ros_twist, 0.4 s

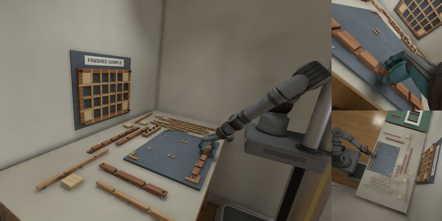R 345 223 829, 2 5 -100, 100 -1 2, 20, tips 13 23 104, 20 55 105, 5 55 105. Base. Camera 249 992 1236, 39 -88 -27, -90 -43 9

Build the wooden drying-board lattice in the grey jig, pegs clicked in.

twist: {linear: {x: 0.005, y: -0.008, z: 0.039}, angular: {x: 0.00, y: 0.00, z: -0.04}}
gripper: {position: 0.026}
thumb: {thumb_x: 0.000, thumb_y: -0.008, thumb_z: 0.001}
index: {index_x: 0.000, index_y: 0.006, index_z: 0.000}
middle: {middle_x: 0.000, middle_y: 0.006, middle_z: 0.000}
cmd_vel: {linear: {x: 0.000, y: 0.000}, angular: {z: 0.000}}
